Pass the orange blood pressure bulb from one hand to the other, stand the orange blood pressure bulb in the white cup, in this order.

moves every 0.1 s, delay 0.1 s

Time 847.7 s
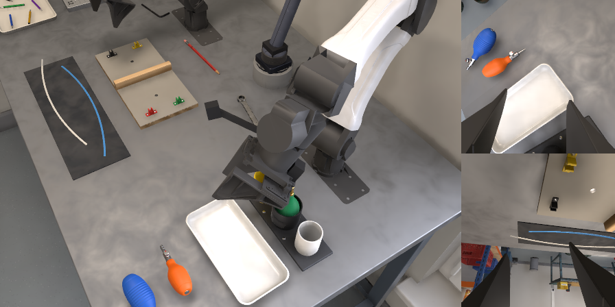C551 R424659490448578464570515430075 L499659361451584477525539589075

hold
L498495500499501500500
L494488501498503499500
L492483499496504495500
L491480496494504488500
L490484490492504482500
L491493485492503476469
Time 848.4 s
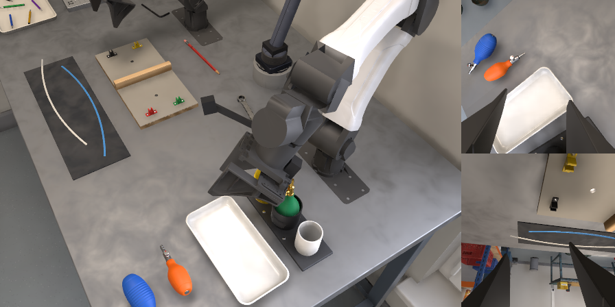C551 R424659490448578464570515430075 L495655362453585477530540586075

L492503480491503472500
L494510477491506470500
L495512475490508469500
L496513473489511469500
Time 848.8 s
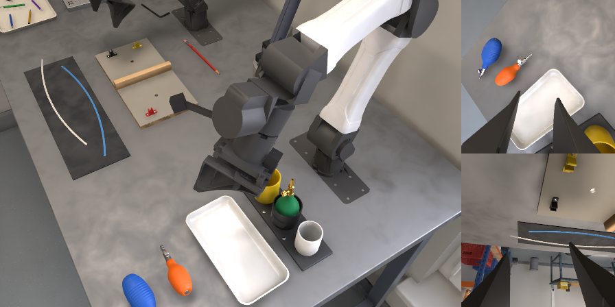C551 R424659490448578464570515430075 L490654357470592473542538582044

L497513473489512469500
L497513473489513469500
L499514473489514469500
L500514471489514469500
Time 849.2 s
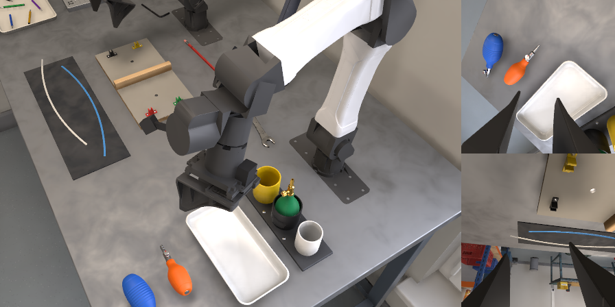C551 R424659490448578464570515430075 L486658349491594468559531575044

L501516470489515469500
L502516470489515469500
L502516469489515470500
L501516469489515470500
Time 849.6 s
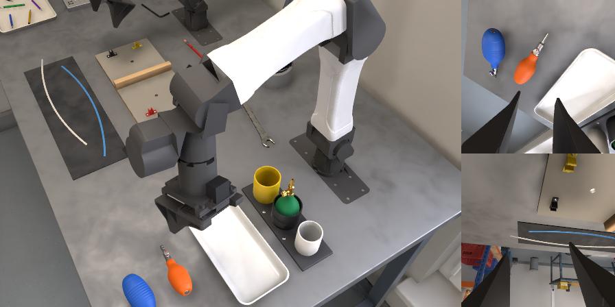C551 R424659490448578464570515430075 L483663341509591460573521565044

L501516470490515472500
L500517471490514473500
L501516476492512476500
L500515481494510481500
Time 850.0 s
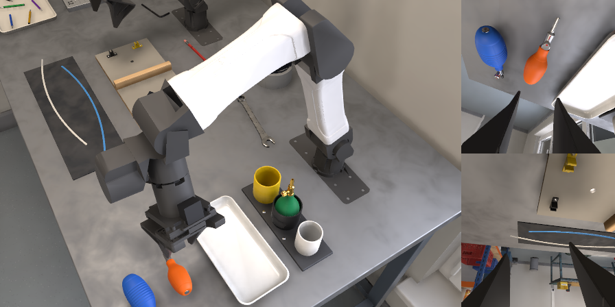C551 R424659490448578464570515430075 L482668333524584451583508555044

L501511487496508486500
hold
hold
L499499496498503495500
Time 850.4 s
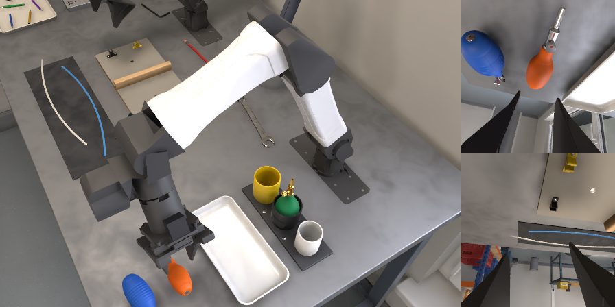C551 R424659490448578464570515430075 L482672330531579447587500550044

hold
hold
L499502497499502496480
L501504490498504496500
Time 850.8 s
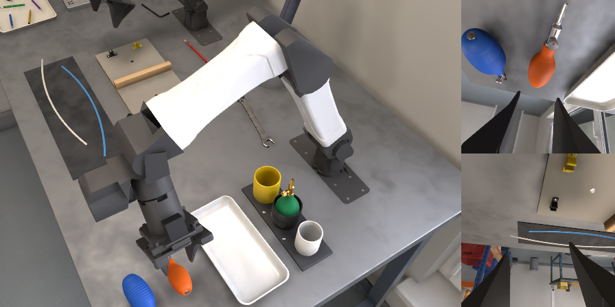C551 R424659490448578464570515430075 L482671329531579446587500550040

L502507482497506497500
L505510474497506497500
L508513469496505498500
L514517466
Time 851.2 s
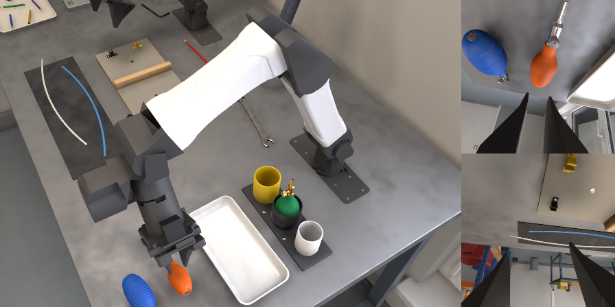C551 R424659490448578464570515430075 L482672326529578445589500546024

L516520468
L513524476497502497500
L510528485
L508528492499502496500
